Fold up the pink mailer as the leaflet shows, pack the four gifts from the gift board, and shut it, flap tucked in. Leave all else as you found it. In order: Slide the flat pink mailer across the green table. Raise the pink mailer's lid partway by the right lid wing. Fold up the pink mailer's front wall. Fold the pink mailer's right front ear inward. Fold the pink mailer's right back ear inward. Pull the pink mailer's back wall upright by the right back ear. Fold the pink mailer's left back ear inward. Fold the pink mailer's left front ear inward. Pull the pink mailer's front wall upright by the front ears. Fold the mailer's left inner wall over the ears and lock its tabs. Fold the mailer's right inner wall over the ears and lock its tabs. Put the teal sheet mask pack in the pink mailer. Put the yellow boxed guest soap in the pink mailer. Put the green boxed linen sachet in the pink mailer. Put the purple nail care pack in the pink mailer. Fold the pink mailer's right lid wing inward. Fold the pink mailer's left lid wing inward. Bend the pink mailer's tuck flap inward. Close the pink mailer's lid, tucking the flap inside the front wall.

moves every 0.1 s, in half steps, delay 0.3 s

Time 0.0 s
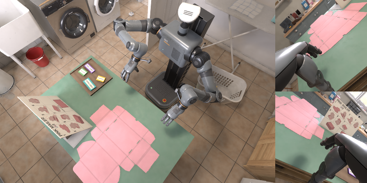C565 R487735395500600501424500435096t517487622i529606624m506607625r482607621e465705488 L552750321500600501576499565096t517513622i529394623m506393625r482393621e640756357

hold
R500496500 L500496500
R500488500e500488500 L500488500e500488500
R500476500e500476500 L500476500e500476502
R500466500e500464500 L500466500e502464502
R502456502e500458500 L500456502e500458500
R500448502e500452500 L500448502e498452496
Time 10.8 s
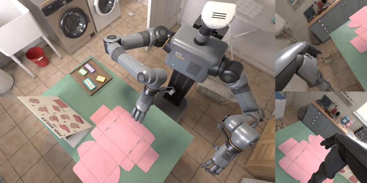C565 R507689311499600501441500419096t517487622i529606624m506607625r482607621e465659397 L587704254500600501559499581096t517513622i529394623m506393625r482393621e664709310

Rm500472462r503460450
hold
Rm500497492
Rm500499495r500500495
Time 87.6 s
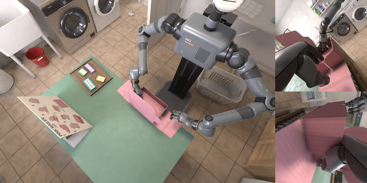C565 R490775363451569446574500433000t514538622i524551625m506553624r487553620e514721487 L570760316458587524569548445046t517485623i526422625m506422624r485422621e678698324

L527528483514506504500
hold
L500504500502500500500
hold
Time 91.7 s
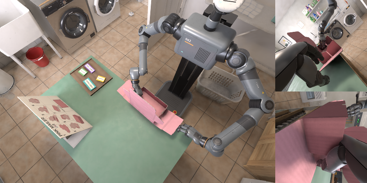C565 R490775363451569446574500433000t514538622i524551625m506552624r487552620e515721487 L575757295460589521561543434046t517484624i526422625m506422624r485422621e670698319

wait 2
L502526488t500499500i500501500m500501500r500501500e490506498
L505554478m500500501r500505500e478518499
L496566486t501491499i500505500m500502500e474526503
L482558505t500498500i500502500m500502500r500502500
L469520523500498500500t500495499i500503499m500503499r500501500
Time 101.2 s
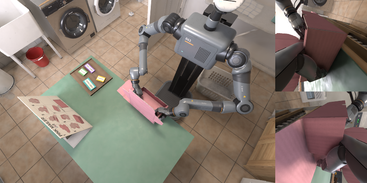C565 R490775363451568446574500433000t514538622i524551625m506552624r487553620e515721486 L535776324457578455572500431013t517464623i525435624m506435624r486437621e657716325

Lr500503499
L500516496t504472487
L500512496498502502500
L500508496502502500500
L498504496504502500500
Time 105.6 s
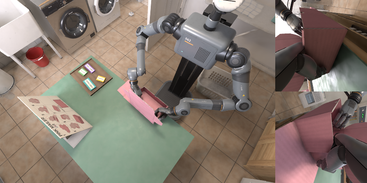C565 R490775363459580457572500431000t514537623i524552625m506553624r487553621e510720483 L534774322451569446574499432005t518461623i525439623m506439624r486439621e660721331

hold
Lr500502499
L506544488
hold
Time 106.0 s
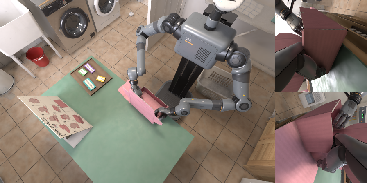C565 R491775364459580457572500431000t514538623i524552625m506553624r487553621e510720483 L534774322452570447574499432005t516461623i525439623m506439624r486439621e660721330

L506546488r500501500
R496510496m500497499
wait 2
R496514496t505520493i499487495m500495498r500497499 L506540488t503481493i500506498m500504499r500503499
R496516496t506528487i499482492m500493496r500496498 L506532488t505473487i499511496m500506497r500504499
R496516496t506528487i498481491 L506526488t505472487
Rt506529487m500492496 L504520490i499511496m500507497
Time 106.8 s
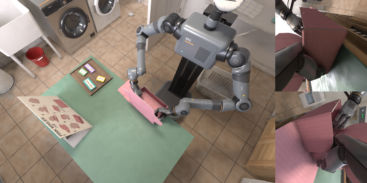C565 R491775364459580457572500431000t514538623i524552625m506553624r487553621e510720483 L534774322452570447573499432005t516461623i525440623m506439624r486439621e659720330

L504514490
L504508490
Lr500505498
hold
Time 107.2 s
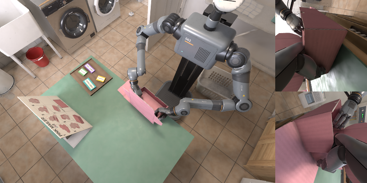C565 R491775363459580457572500431000t514538623i524551625m506552624r487553620e510720483 L534774322453570447574498432004t516459622i525440623m506439624r486439621e660720330

hold
R496516498
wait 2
L504514492
L504520490
L504524490
R496516498 L504530490
L506536490
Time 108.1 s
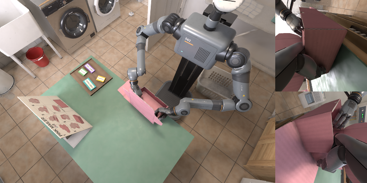C565 R491775363459580457572500431000t514538623i524551625m506552624r487553620e510720483 L535774322452570446574498432004t517459623i525439623m506439624r486439621e660721330

L506540488
L506546488
L506550488
hold
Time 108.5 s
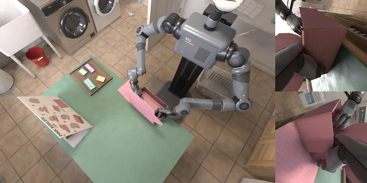C565 R491775363459580457572500431000t514538623i524551625m506552624r487553620e510720483 L534774322452570446574498432004t516460623i525440623m506439624r486439621e660721330

L508550486
R494516498 L506550486
hold
R496516496 L508550486
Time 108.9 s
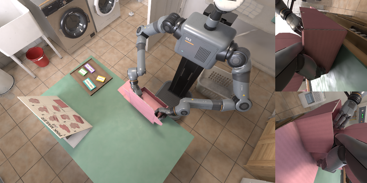C565 R491775363459580456572500431000t514538623i524551625m506552624r487553620e510720483 L534774322453570447574499433004t516460623i525440623m506439623r486439621e659720330

hold
Lt505475489i499509497m500506498r500503499
Lt504479491i499507497m500504498
Lt503482493i500505498m500503499r500502499
Lt503485494i500504499
Lt503486495i500503499m500502499
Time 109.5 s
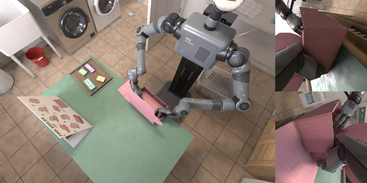C565 R491775363459580456572500431000t514538623i524551625m506552624r487553620e510720483 L534774322453570447574499432005t515461623i525440623m506439623r486439620e659720330

Lt503487495r500501500
Lt503488496i500502500m500502500
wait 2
R494518498t507527488i499483492m500493496r500498499 L506540486494502504500t503483494i500505498m500503499r500502499
R494520498t507525490i499484493m500494497 L506530486498502500500t504481493i500506498
Rt506524490 L504520486500502500500t504481492i499507497m500505498
R496520498t506523491i499485494 L502512488502504500500t504481493
Rt506522491i499486494m500495497 L502508488506506502500
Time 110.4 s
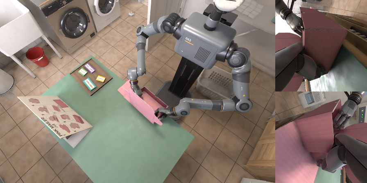C565 R491775363459580456572499431000t514538623i524551625m506552624r487553620e510720483 L535774322454573448574498432004t515460623i525439624m506438624r486438621e659719328

Rr500498500 L502504488508508504500t504482493
Rt506522492 L504502490510510506500
Rt506521492m500495498 L504500490510510506500
L502500490
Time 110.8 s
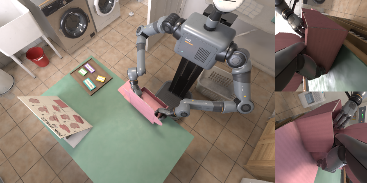C565 R491775363459580457572500431000t514538623i524551625m506552624r487553621e510720483 L535774322453574453571501430004t515459623i525439624m506438624r486438621e659715325

L502500492
Rt505520492m500496498r500497499 L504502496502502502500
hold
hold
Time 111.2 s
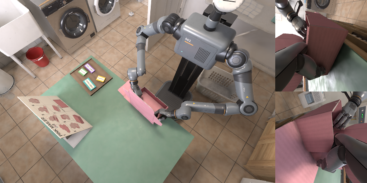C565 R491775363459580456572499431000t514538623i524551625m506553624r487553621e510720483 L535773321450575458569505427004t516459623i525439624m506438625r486437621e658711321

L502506496496502506500t503484494
L504508496492502512500t502485494i500506498r500503499
L504508496490502514500t502487495m500505498r500502499
L504514496488502512500t501487495i500505499m500504498
L506520496490504510500t499487495i500504499
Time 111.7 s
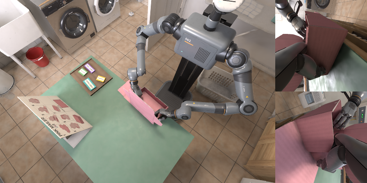C565 R491775363459580456572499431000t514538623i524551625m506553624r487553621e510720483 L535773321447573456569506428005t517460623i525439623m506438624r486437621e660713323

L506526496t498487495i500503499r500501500
L506532496t501487495m500503499
L506536496i500503499
L508542494t501487495
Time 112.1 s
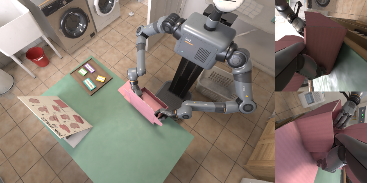C565 R491775363459580456572500431000t514538623i524551625m506553624r487553621e510720483 L534773321445570454568506427005t518461623i525440623m506439624r486438620e661715325

L508546494
L508546494
L508546494
Lr500501500
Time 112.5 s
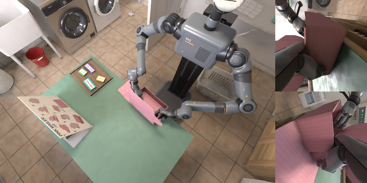C565 R491775363459580456572500431000t514538623i524551625m506553624r487553621e510720483 L534773321445570455568507427005t517461623i525440623m506439624r486438621e660714325

hold
L508544494t502485495i500504499m500503499r500502500
L506534494492502504500t502480492i499507498m500505498r500503499
L506522494496502502500t503479491
L504510494498504500500
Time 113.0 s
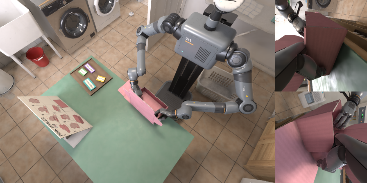C565 R491775363459580456572500431000t514538623i524551625m506553624r487553621e510720483 L534773321445571455568507427005t517461623i525440623m506439624r486438621e660714324

L504502494500502500500
L504500494500502502500t503480492i499508497
hold
L504506496496502506500
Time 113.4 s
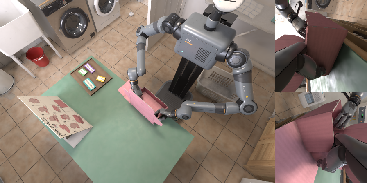C565 R491775363459580456572499431000t514538623i524551625m506553624r487553621e510720483 L535773321448573457568506427004t517460623i525440624m506439624r486438621e659712322

L506510498492500508500
L508512498490500510500
L508516498490502510500
L508522496
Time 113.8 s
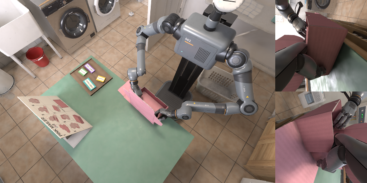C565 R491775363459580456572499431000t514538623i524551625m506553624r487553621e510720483 L535773321446572456568506427004t517460623i525440624m506439624r486438621e661713324

L508530496
L508534496
L508540496
L508546496
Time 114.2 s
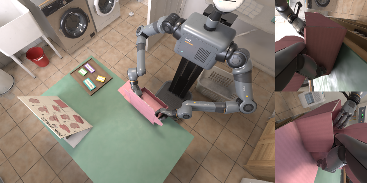C565 R491775363459580456572499431000t514538623i524551625m506553624r487553621e510720483 L535773321445570454568506427004t518460623i525440623m506439624r486438621e661715325

L510550494
L510552494
hold
hold
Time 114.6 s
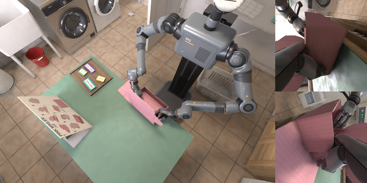C565 R491775363459580456572500431000t514538623i524551625m506553624r487553621e510720483 L535773322445570455569507428004t517461623i525440623m506439624r486438621e661714325

L510552496t502484494i500504499m500504499r500502500
L512552496t502487495i500503499m500503499r500501500
Lt502489496i500501499m500502499
Lt502491497i500501500m500501499
L512552496t502492497i500500501
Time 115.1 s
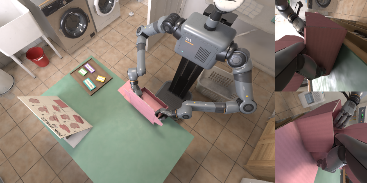C565 R491775363459580456572499431000t514538623i524551625m506553624r487553621e510720483 L535773322445571455569507428005t516461623i525440623m506439624r486438621e660714325

Lt502492498m500501500
Lt502493498i500499500
Lm500501500
Lt502493498
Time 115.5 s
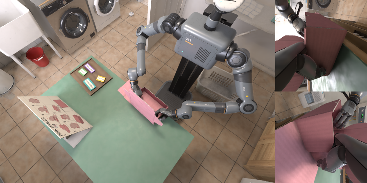C565 R491775363459580456572499431000t514538623i524551625m506553624r487553621e510720483 L535774322446571456568507427007t516463624i525439624m506439624r486438621e660714324

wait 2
Rt505517494i499488495 L508538494492502504500t502490497i500502499m500502499
Rt505515495i499489496m500497499 L504524494496502500500t502488496i500503499
Rt504514496i499490496 L498510492498504502500
Rt504513496 L494498494500502502500
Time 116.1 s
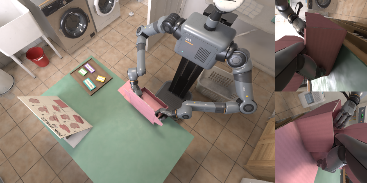C565 R491775363459580456572499431000t514538623i524551625m506553624r487553621e510720483 L535774322447573456569507428007t515462623i525439624m506439624r486438621e660713323

Rt504513496i499492497m500498499r500498499 L494496494500502502500
Ri500495498 L496500496
Rt505514496i500497499 L498510496496502506500
Rm500500501 L500516496494500508500
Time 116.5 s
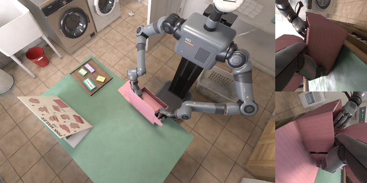C565 R491775363459580457572500431000t514535624i524548624m506552624r487553621e510720483 L535773322449575458568506427006t515461623i525439623m506439624r486438621e659710321

Rm500499500 L502520496492500506500
R496518500 L502528496492502506500
Rm500499499r500499499 L504534494490502508500
L506542494490502508500
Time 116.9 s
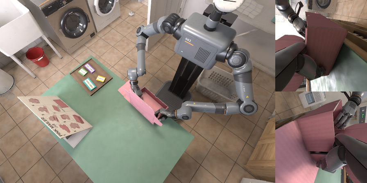C565 R491776363459580457572500431000t514536624i524549624m506552624r487553621e510720483 L535773321446572456568507427006t516461623i525439623m506439624r486438621e660713323

L506544492490502506500
Rr500499500
hold
hold
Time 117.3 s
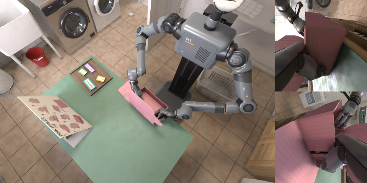C565 R491776363459580457572500431000t514536624i524549624m506553624r487554621e510720482 L534773321445571455568507427006t517462623i525440623m506439624r486438621e660713324

L508542490t502481493i500506498m500504498r500502499
Lt504472487i499511496m500507497r500504499
L510542488t504470486i499512496m500508497
hold
L510542488
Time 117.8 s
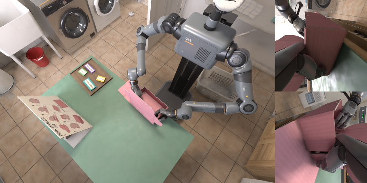C565 R490776363459580457572500431000t514536624i524549625m506553624r487554621e510720483 L534773321445571456568507427005t516461623i525440623m506439624r486439621e660713323

Lr500504499
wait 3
R498518500498500502500t505512496i500497499r500498499 L506532490494502506500t504477490i499508497m500505498
R498518500496500506500 L504522494500502500500t503481492i500506498m500504498r500503499
R498520500494502506500t505511497i500498499 L500510496502504498500t503485495i500504499m500503499
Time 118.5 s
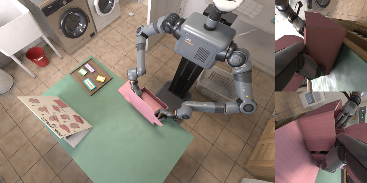C565 R490776363459580457572500431000t514536624i524549625m506553624r487555621e510720483 L535773321446571455568506427004t516460623i525441623m506440624r486439621e660713324

R498520500494502506500 L496502498506502494500t503487495i500503499m500503499r500502499
R498522502494500508500m500499500 L496500502510498486500t503489496i500502499m500502499
R498522502494500508500i500499500 L496504504511494478500t502490496
R496522502496500504500t503510497i500497499r500499500 L496506506511492472500t502491497r500501500
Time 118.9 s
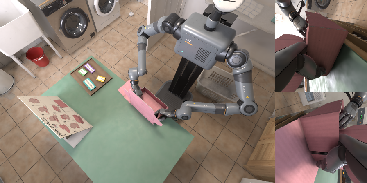C565 R491776363454575452572500431000t514535624i524548624m506552624r487554621e513721485 L535773321451577459569505428005t516461623i525440624m506439624r486439621e658709320

L498508506513492470500t502491497i500501500m500501500
L498510506517494471500
L498510504519496473500t503492498
L500510504521498475500
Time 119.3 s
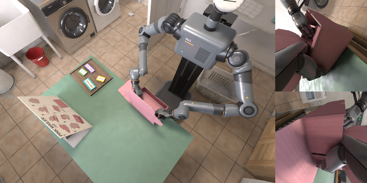C565 R491776363453573450572500431000t514535624i524548624m506552624r487554621e514721486 L535774322469588464573497432006t515461623i525439624m506439624r486439621e651704315

L498510506521500475500
R496522502 L498510504521500475500
L498510504519498477500
L498508504512498486500
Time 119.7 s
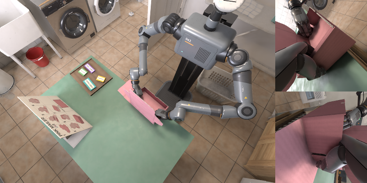C565 R491776363453573450572500431000t514534624i524548624m506552624r487554621e514722486 L536775323484595475573495432006t515462623i525439624m506439624r486439621e643698311

L498504504506500494500
hold
hold
Lt503489496i500502499
